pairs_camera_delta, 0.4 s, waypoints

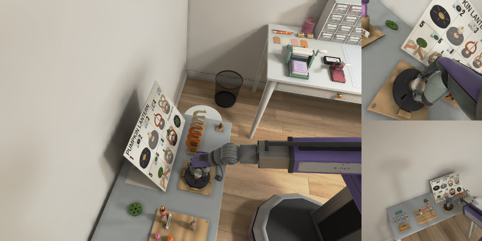R 76 231 1116, -1 62 78, -94 -28 21, 31, tips 16 22 122, 24 67 123, 6 69 123, -8 30 69, -17 31 61. Base. Camera 1070, 1 -63 -78

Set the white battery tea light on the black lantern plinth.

position x=-1 y=+3 z=+4 rotation rx=+0.1 ry=+0.0 rz=+0.0 grip=-14 thumb thumb_x=+0 thumb_y=+1 thumb_z=-1 index index_x=+0 index_y=-2 index_z=-1 middle middle_x=+0 middle_y=-2 middle_z=-1 ring ring_x=+0 ring_y=+0 ring_z=+3 little little_x=+0 little_y=+0 little_z=+4
